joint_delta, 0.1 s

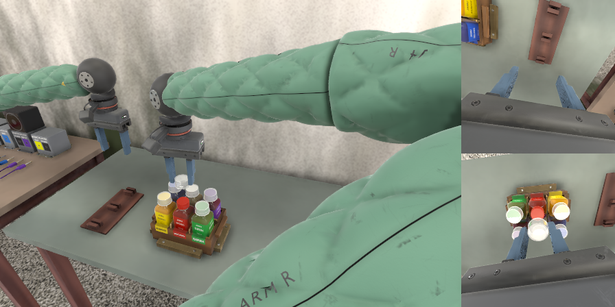R joints -33 132 51 128 122 -76 56, 560 -202 204, 0 0 -100, -12 99 0, 36. L joints 102 36 -80 115 -74 101 -98, 633 52 206, 0 0 -100, 0 100 0, 70. Torso joints 459. Camera 135 -451 556, 83 24 -50, 29 -96 2

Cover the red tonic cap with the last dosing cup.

R493503499494511495493495
